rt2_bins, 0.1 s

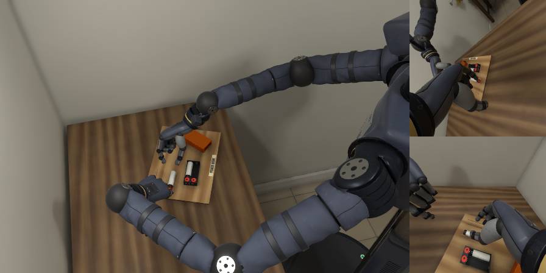R 610 203 112, -20 48 -85, 92 39 0, 15, tips 15 25 124, 16 68 125, 6 44 74, -10 40 66, -22 39 59. L 556 353 115, 25 -10 -96, 35 94 0, 41, tips 15 -8 125, 15 -85 125, 6 -44 74, -10 -40 66, -22 -39 60. Base. Camera 99 791 1192, 34 -53 -78, -85 -53 -1

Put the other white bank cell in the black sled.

0 128 128 120 128 128 128 213 128 128 128 128 128 128 128 128 128 128 128 128 128 128 128 128 128 119 128 128 128 147 128 128 128 128 128 128 128 128 128 128 128 128 128 128 128 128 128 128
